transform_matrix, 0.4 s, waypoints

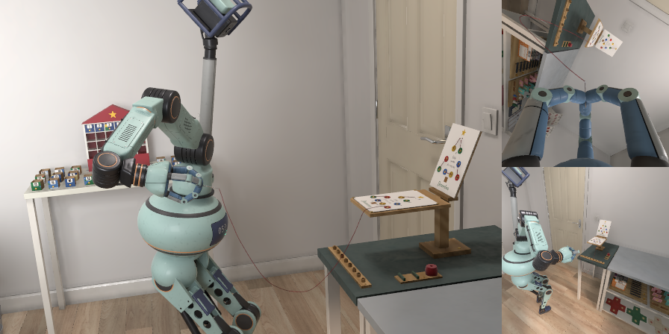R 245 -536 1109, 87 41 -26, 24 10 96, 0, tips 0 -6 131, 6 3 132, -6 3 132. Base. Camera 901 -1901 1517, -34 91 -24, 94 34 -7
matrix: -0.427 0.242 0.871 0.245 0.904 0.104 0.415 -0.536 0.010 0.965 -0.263 1.109; gripper: 0.000; thumb: 0.000 -0.006 0.131; index: 0.006 0.003 0.132; middle: -0.006 0.003 0.132
base: 0.000 0.000 0.000

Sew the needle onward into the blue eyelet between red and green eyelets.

matrix: -0.476 0.484 0.734 0.366 0.823 -0.050 0.567 -0.442 0.311 0.874 -0.374 1.062; thumb: 0.000 -0.001 0.128; index: -0.004 -0.002 0.124; middle: 0.004 -0.001 0.125
